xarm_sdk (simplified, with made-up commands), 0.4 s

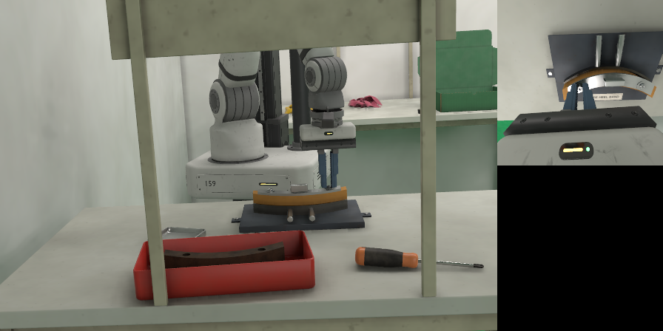R 391 310 926, -1 -1 -100, 30 -96 1, 10. Camera 1737 568 1255, -93 -30 -21, -29 95 -6
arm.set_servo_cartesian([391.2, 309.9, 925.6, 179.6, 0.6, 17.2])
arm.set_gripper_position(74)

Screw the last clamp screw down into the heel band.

arm.set_servo_cartesian([391.3, 309.9, 925.4, 179.7, 0.1, -14.1])
arm.set_gripper_position(0)
